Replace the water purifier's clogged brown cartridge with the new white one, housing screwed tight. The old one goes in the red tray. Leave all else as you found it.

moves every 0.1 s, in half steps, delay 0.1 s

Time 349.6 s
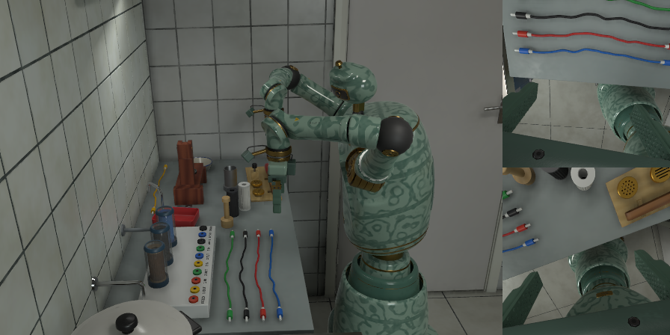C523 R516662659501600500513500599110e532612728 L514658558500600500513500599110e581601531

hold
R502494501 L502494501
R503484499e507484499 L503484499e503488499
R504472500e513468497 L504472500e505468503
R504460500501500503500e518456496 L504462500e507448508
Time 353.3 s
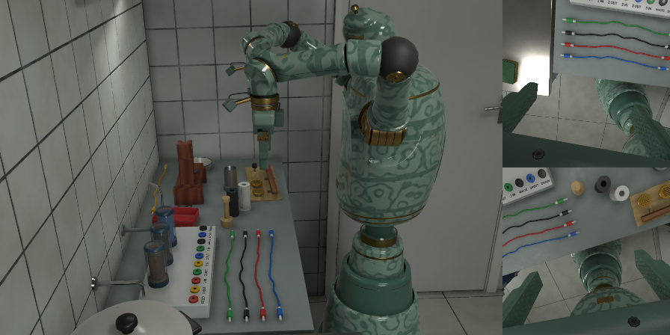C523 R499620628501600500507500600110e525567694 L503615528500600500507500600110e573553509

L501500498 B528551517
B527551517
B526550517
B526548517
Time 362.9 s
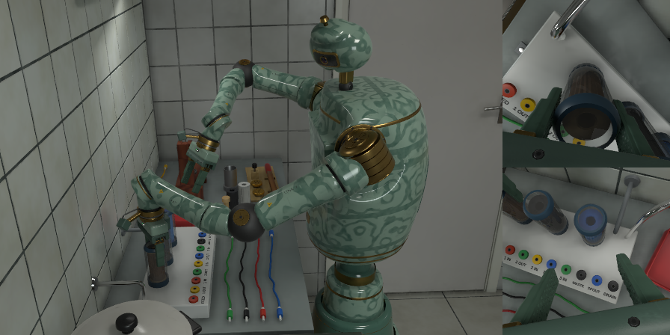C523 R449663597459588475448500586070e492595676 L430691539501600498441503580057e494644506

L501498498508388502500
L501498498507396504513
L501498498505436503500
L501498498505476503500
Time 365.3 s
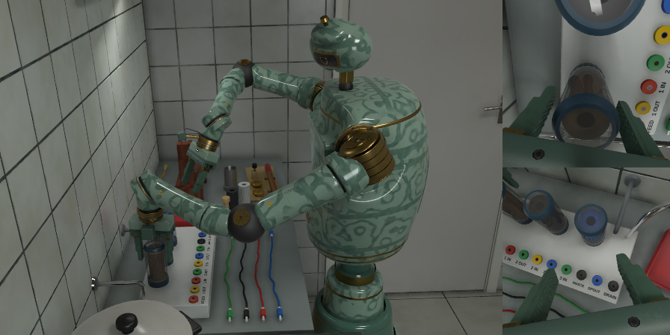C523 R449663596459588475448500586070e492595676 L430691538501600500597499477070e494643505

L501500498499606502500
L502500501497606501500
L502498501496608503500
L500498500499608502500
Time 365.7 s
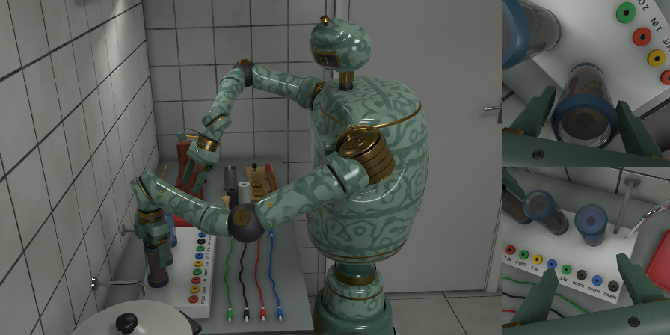C523 R449663596459588475448500586070e492595676 L430691538501600500551499414070e494643505

L500500500499608502500
L500498500499608502500
L503498499499608502500
L502498501499602502500
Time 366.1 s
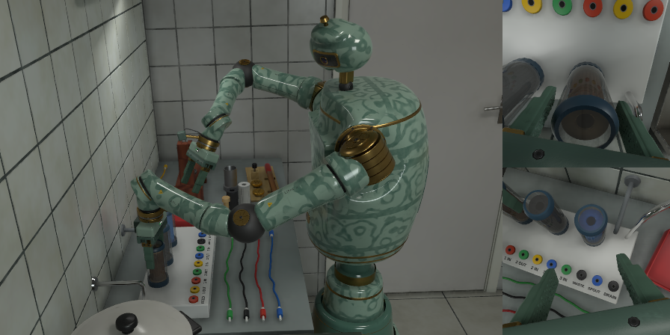C523 R449663596459588475448500586070e492595676 L430691538500600500464500407070e494643504

L500500500499564502500
hold
L500498500500504500500
L502498501500500500460
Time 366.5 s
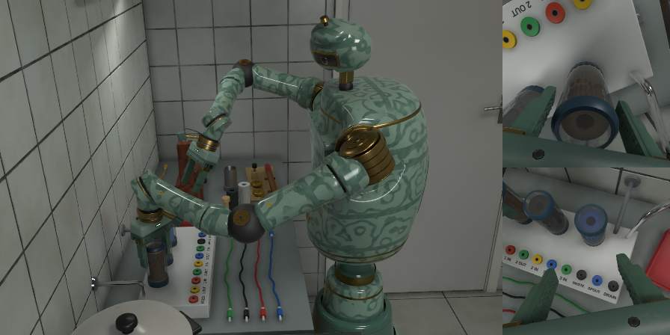C523 R449663596459588475448500586070e492595676 L430691538500600500439500421070e494643504

L502498501500500500460
L501500498500500500460
L501500498500500500490
L501500498500492500490
L501500498500454500490
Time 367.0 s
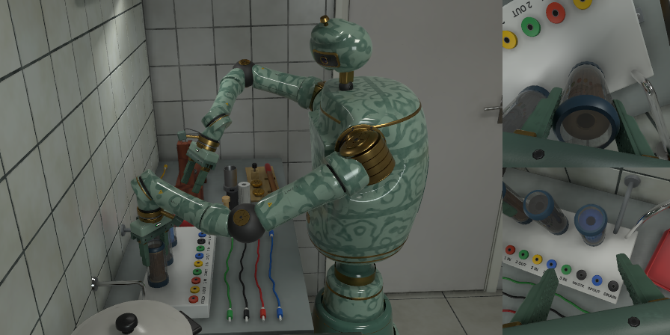C523 R449663596459588475448500586070e492595676 L430691539500600500439501421057e494643504

L501500498501414498500
L501500498501396498500
L501500498503394499500
L501500498504392497500
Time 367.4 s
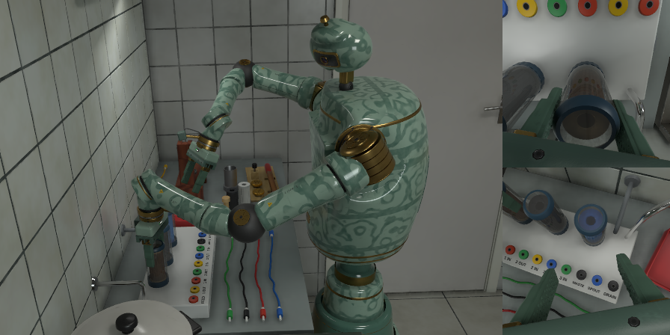C523 R449663597459588475448500586070e492595676 L430691538500600499487499401057e494643505

L501500498505392498500
L503500499505392498500
L503500499507392499500
L503500499507392499500
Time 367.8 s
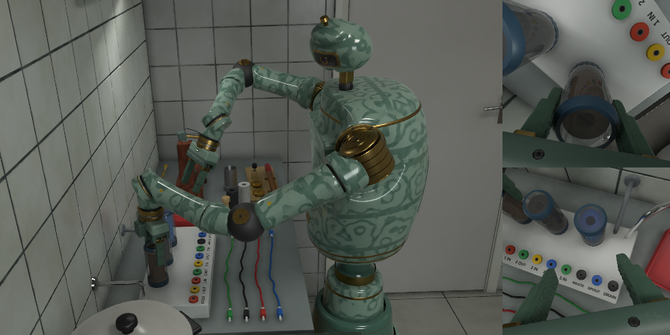C523 R449663597459588475448500586070e492595676 L430691538500600498570498429057e493643505

L501500498507392499500e504510500
L501500498508392502500
L501500498506392501500
L501500498505392503500
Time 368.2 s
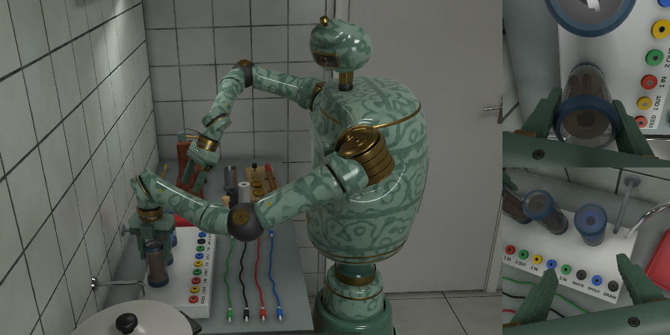C523 R449664597459588475448500586070e492595676 L430691539502600498600498500057e493643506

L501500498505390503500
L501500498505390503500
L501500498505392503500
L501500498505392503500
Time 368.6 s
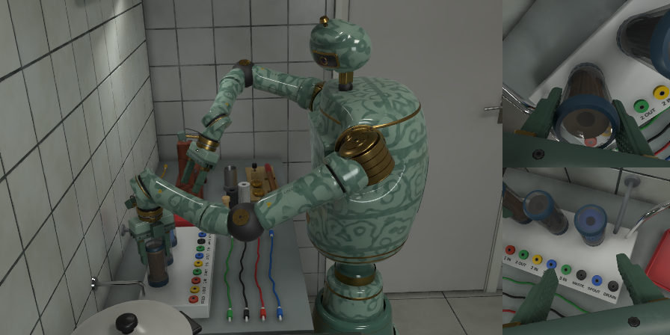C523 R449663597459588475448500586070e492595676 L430691539502600499569500573057e493644506

L501500498504392502500
L501500498504392502500
L501500498504390502500
L501500498505392503500
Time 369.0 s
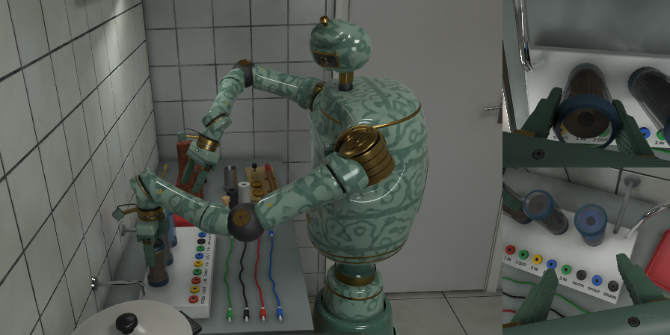C523 R449663597459588475448500586070e492595676 L430690538502600499496502600057e493644507

L501500498505390503500
L501500498505392503500
L501500498505392503500
L501500498505392503500
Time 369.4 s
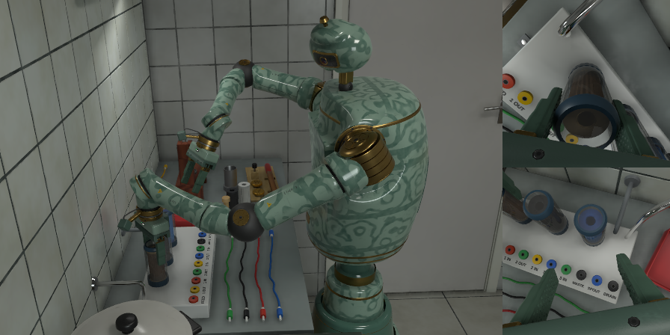C523 R449663597459588475448500586070e492595676 L430690538502600498432502573057e493644507

L501500498504400504500
L501500498504436504500
L501500498504476504500
hold
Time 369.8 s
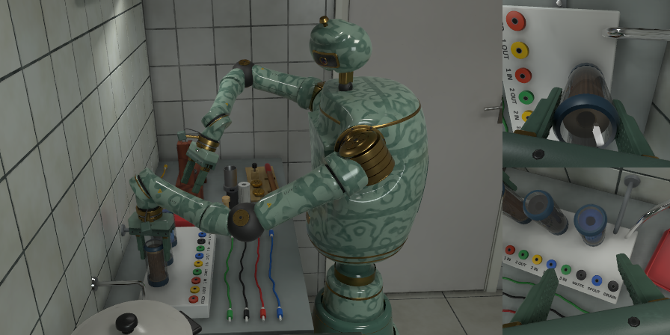C523 R449663597459588475448500586070e492595676 L430690538502600499401502514057e493644507

hold
L501500498503502504513
hold
hold
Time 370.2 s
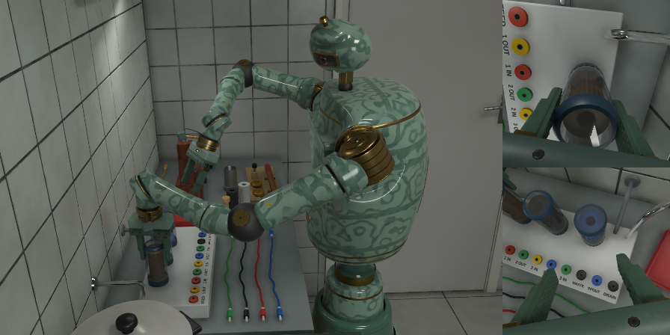C523 R449663597459588475448500586070e492595676 L430690538502600499401502513059e493644507

hold
L499498502501508503500
L499498502501544503500
L502498501499584502500
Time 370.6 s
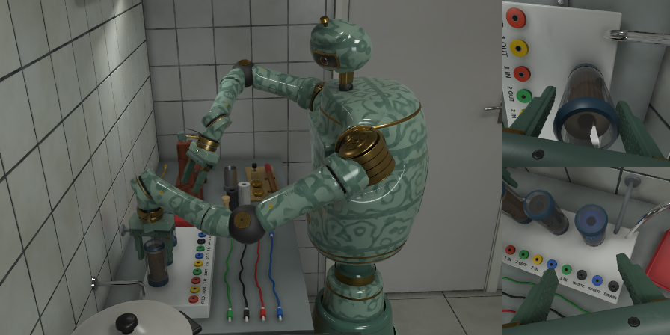C523 R449663596459588475448500586070e491595676 L430690538501600500401501515070e494645506

L502498501497604501500
L500498500497610501500
L500500500499608502500
L500500500499608502500
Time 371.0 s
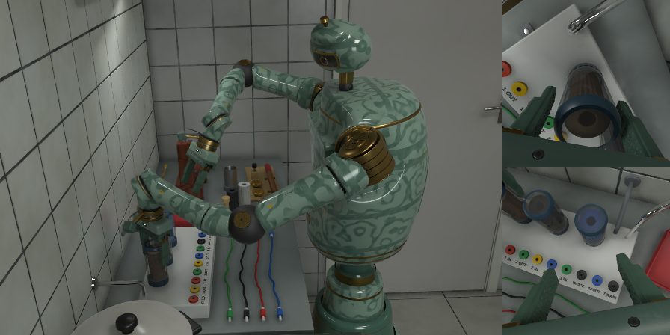C523 R449663596459588475448500586070e492595676 L430690538500600500435500576070e494644506

L502500501497608501500
L502498501497608501500
L502498501497608501500
L501498498497610501500
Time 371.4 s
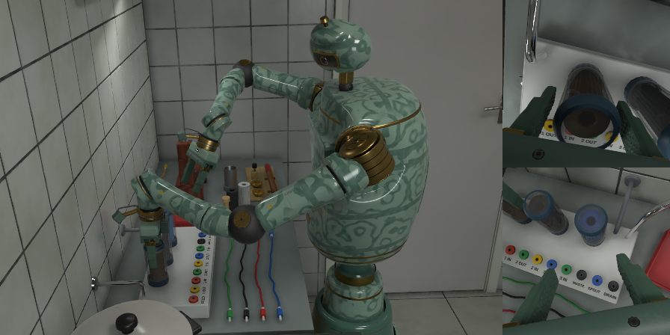C523 R449663596459588475448500586070e492595676 L430690539500600500518500598070e494644505

L501500498497610501500
L500500500499608502500
L502498501499606502500
L502498501497608501500
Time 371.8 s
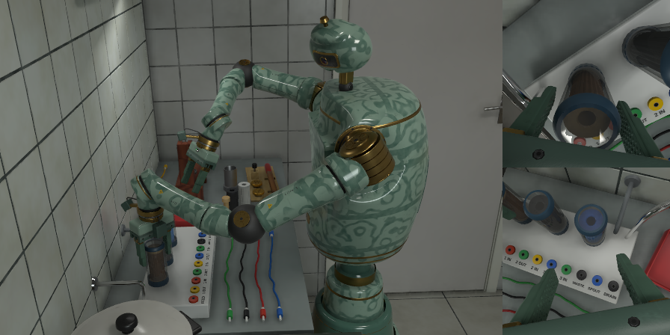C523 R449663596459588475448500586070e492595676 L430690538500600500578500563070e494644505

L500500500497608501500
L500500500497610501500
L500498500499610502500
L502498501499608502500
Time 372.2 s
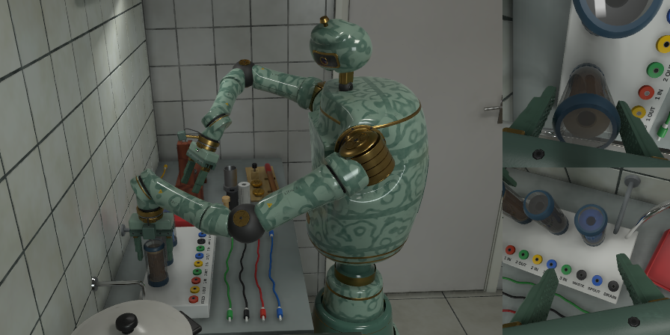C523 R449663596459588475448500586070e492595676 L430690538501600500599499487070e494644505

L503498499499606502500
L503500499497608501500
L500500500497608501500
L500498500499610502500
